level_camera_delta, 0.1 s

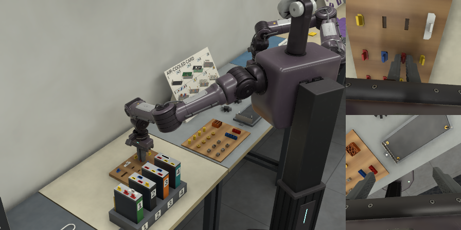R 430 982 1887, 0 100 0, 91 0 42, 110. L -142 1190 1510, 0 100 0, -80 0 60, 10. Base. Camera 1221, 0 53 85, 100 0 0

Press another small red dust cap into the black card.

R500500500500500500500 L500500500500500500490 B500500500
